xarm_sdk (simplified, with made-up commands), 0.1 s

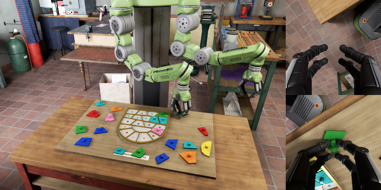R 427 97 36, 0 0 -100, 73 68 0, 10, tips 18 -13 147, 18 13 148, -18 10 147, -18 -12 146. L 393 492 106, 0 -1 -100, -77 -64 1, 26, tips 18 21 147, 18 -21 147, -18 -21 147, -18 21 147. Base. Camera 1410 -205 716, -87 8 -49, 10 99 -1
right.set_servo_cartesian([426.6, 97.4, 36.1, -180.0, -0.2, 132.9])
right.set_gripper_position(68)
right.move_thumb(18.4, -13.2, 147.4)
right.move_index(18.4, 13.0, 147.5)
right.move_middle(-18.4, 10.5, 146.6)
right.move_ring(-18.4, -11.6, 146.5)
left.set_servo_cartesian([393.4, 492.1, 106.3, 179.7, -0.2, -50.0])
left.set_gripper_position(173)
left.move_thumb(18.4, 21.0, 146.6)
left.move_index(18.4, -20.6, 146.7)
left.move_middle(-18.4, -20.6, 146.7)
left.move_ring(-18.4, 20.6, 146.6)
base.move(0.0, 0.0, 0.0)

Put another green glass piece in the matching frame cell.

right.set_servo_cartesian([426.6, 96.7, 37.4, -179.9, -0.1, 132.9])
right.set_gripper_position(0)
right.move_thumb(18.4, -5.2, 143.4)
right.move_index(18.4, -1.0, 141.5)
right.move_middle(-18.4, 0.5, 141.6)
right.move_ring(-18.4, -1.6, 142.5)
left.set_servo_cartesian([393.5, 491.9, 106.3, 179.7, -0.2, -50.0])
left.set_gripper_position(175)
left.move_thumb(18.4, 20.8, 147.1)
left.move_index(18.4, -21.0, 146.8)
left.move_middle(-18.4, -21.0, 146.8)
left.move_ring(-18.4, 21.3, 146.7)
base.move(0.2, -0.1, 0.0)
